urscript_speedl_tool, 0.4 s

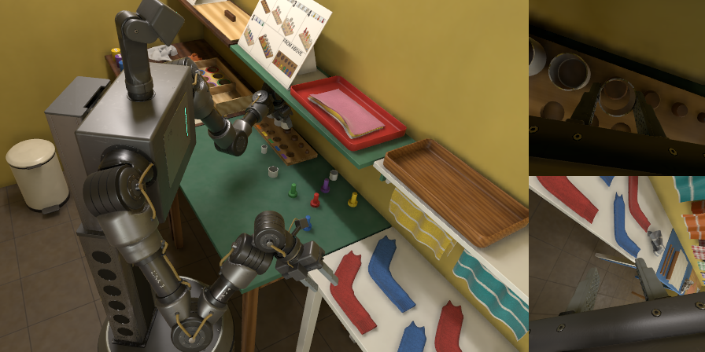R 188 885 624, 68 72 -14, 70 -69 -15, 50. L 150 1082 1616, 35 91 24, 57 0 -82, 45. Base. Camera 1155, 3 66 75, 100 -5 0

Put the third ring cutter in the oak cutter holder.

speedl(in_tool([0.000, 0.000, 0.000, 0.00, 0.00, 0.00]), a=5) # right
rq_move(138) # right
speedl(in_tool([0.004, 0.000, 0.033, 0.00, 0.00, 0.00]), a=5) # left
rq_move(159) # left
set_base([0.000, 0.000, 0.000])
